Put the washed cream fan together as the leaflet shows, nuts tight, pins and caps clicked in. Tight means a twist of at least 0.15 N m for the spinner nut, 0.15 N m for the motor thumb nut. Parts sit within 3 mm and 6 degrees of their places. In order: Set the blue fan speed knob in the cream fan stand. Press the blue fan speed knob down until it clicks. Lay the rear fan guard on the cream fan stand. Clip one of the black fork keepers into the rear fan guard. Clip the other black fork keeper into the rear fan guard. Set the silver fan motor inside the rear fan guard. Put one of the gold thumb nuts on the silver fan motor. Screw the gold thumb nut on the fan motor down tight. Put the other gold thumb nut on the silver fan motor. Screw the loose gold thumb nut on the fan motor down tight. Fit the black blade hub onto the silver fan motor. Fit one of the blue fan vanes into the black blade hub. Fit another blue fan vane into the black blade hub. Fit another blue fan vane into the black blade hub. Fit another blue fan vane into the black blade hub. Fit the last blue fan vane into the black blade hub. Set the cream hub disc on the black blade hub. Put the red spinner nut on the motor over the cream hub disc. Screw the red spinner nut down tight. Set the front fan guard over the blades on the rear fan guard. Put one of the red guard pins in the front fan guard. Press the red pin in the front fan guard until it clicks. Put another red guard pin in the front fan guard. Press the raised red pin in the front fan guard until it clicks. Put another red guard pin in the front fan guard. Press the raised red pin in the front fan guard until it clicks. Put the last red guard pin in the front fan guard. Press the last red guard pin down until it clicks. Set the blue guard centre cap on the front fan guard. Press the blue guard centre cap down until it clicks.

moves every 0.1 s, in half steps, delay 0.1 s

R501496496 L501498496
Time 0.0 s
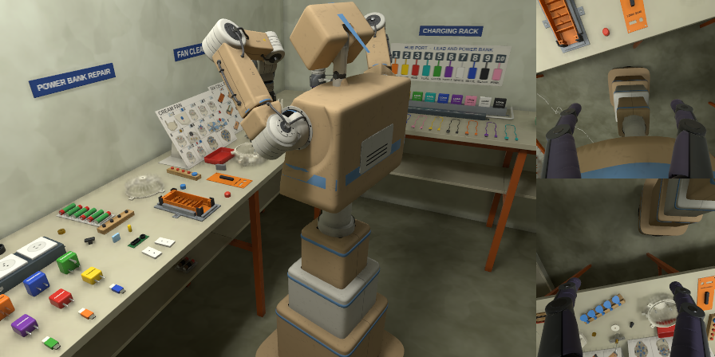C527 R548620654500600500433500425126t500426646i500574647e598539632 L492613560500600500567500575126t500575646i500426647e468531510

E509500
E533499
E567497
R500498497 E601496
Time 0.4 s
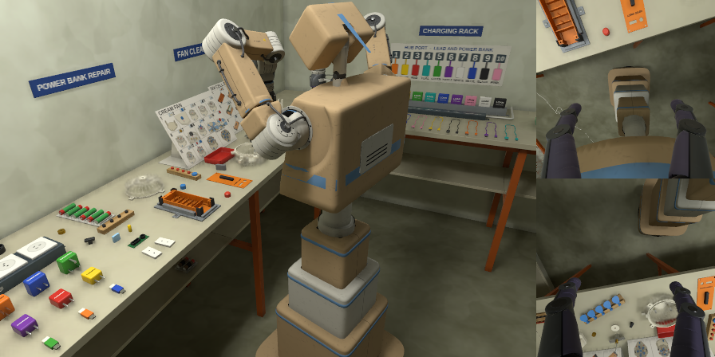C527 R548620654500600500433500425126t500426646i500574647e598539632 L492613560500600499567501575126t500575646i500426647e468531510

E627495
L500498497 E639495
E636495
E618496
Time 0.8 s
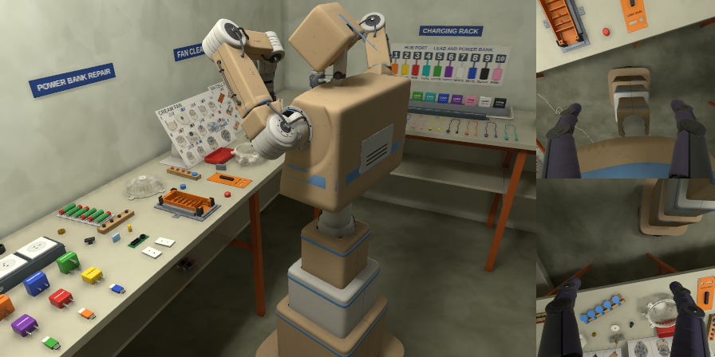C527 R548620654500600500433500425126t500426646i500574647e597539632 L492613560500600499567501575126t500575646i500426647e468531510

E587497
hold
hold
hold
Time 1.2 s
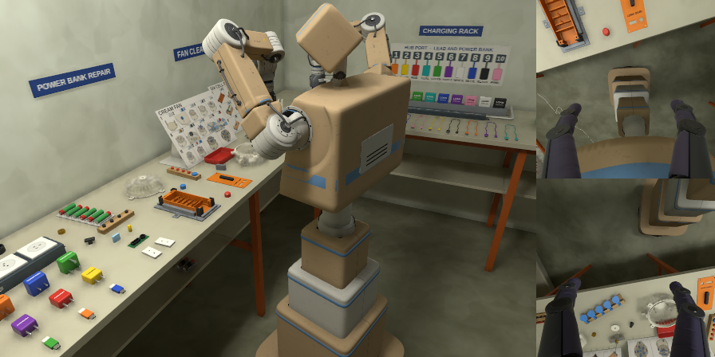C527 R548620654500600500433500425126t500426646i500574647e598539632 L492613560500600499567501575126t500575646i500426647e468531510

hold
hold
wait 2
R500494496 L500494496
R500482496e494476492 L500484496e496494506
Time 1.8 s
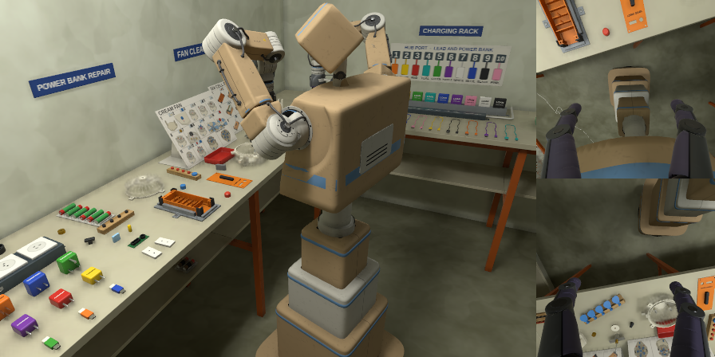C527 R548620654500600500433500425126t500426646i500574647e598539632 L492613560500600499567501575126t500575646i500426647e468531510

R502466496e492452486 L500468496e492482510
R500450496e492438484 L500452496e492470510
R500442496e492438484 L502444496e496464508
R502442498e492440486 L500444496e498462506
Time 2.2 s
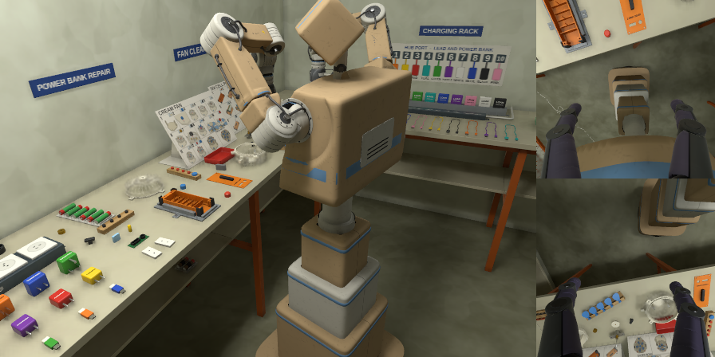C527 R548612654500600500433500425126t500426646i500574647e597531629 L492606560500600500567500575126t500575646i500426647e467528511

R502452498e492448490 L500452496e498466508
R500454498e492450492 L500456498e496468508
R500464496e492456496 L502466498e494474512
R500480496e494468500 L500480496e490486512
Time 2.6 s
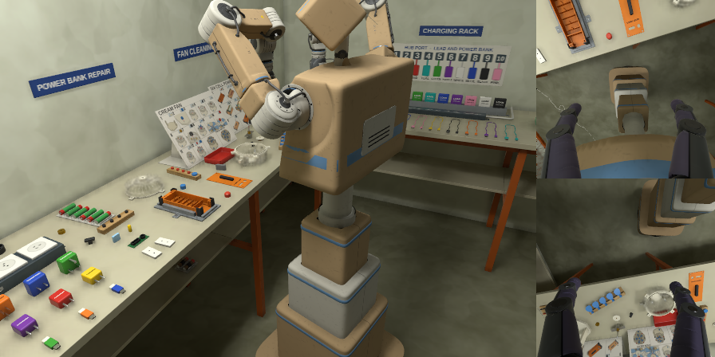C527 R548603654500600500433500425126t500426646i500574647e596519626 L492596560500600500567500575126t500575646i500426647e466520512

hold
L500498496
hold
hold
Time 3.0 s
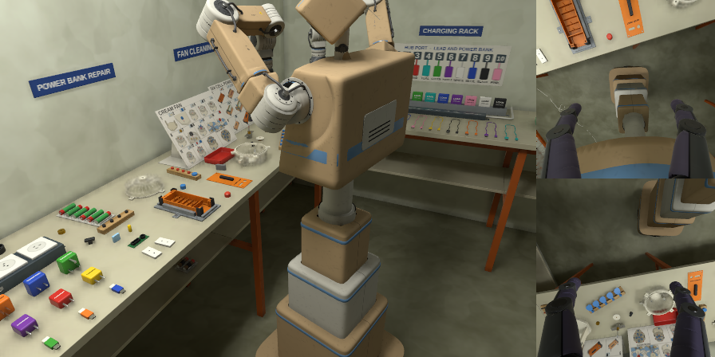C527 R548602654500600500433500425126t500426646i500574647e595514626 L492595560500600499567500575126t500575646i500426647e465518513

hold
R500494496
R502492498500498502500
R504490502502496506500
R508486506502496510500
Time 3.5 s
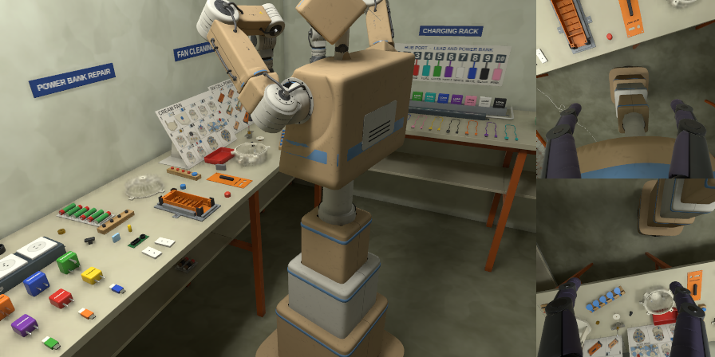C527 R548601654500600500434500425126t500426646i500574647e596514626 L492595560500600499567501575126t500575646i500426647e465518513

R510482508502494512500e526496492 L502498496
R510478510502492514500e532492488
R512476512504488518500e542496488
R512474514504486524500e554502490
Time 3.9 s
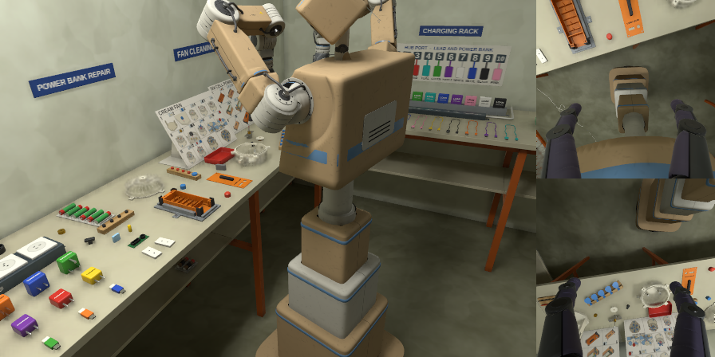C527 R549599656493600501437496423126t500426646i500574647e603514625 L492595560500600499567501575126t500575646i500426647e465518513

R514472512504484526500e560506488
R512470510506482530500e564512486
R510468508508478534500e572518486
R506468504510474538500e574526486
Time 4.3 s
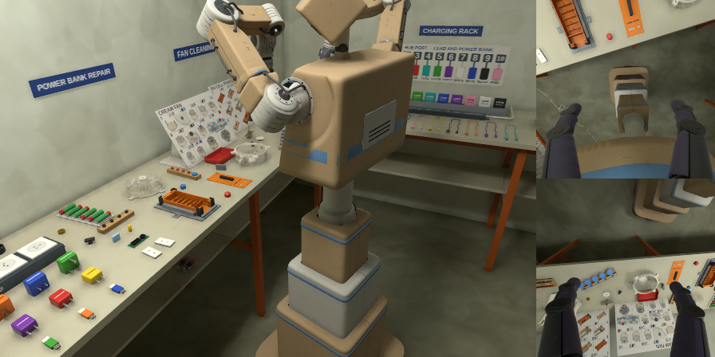C527 R552593660473596502448487415126t500426646i500574647e616515621 L492595560500600499567500575126t500575646i500426647e465518513

R500468500512472540500e572534486
R494468494514470544500e574546488
R486464488516466548500e572554492
R478460482520464554500e568566496
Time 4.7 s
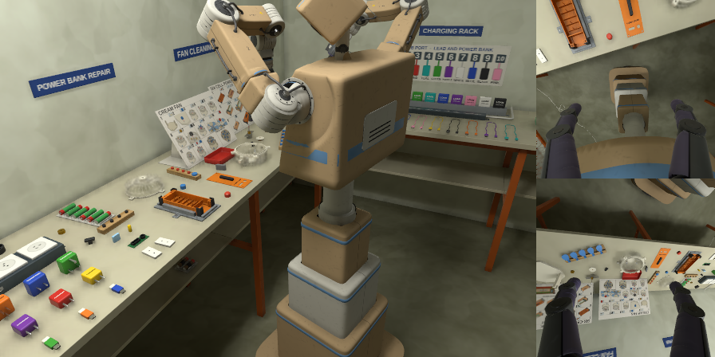C527 R551587660446584501471483406126t500426646i500574647e631522618 L492595560500600499567500575126t500575646i500426647e465518513

R468458474524462556500e558572500
R460450464528460558500e548578504
R454444456528460560500e538584512
R450458464512474556500e522598528
